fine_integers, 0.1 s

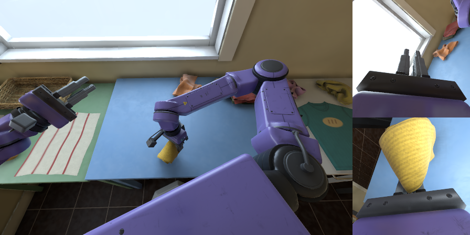R 289 -116 895, -23 -10 -97, 88 40 -25, 11. L 456 85 1182, 40 -91 7, -38 -24 -89, 14. Base. Head -24 57. Camera 114 -28 1434, 49 -22 -84, -41 -91 0
28932,-11646,89519,-16233,-25047,3219,1070,45598,8465,118236,8997,-19194,22728,1383,0,0,0,-4190,10018

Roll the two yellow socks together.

29686,-11317,88726,-16223,-25051,3214,637,45561,8465,118240,8991,-19190,22731,1383,-5,1,3,-4187,10017
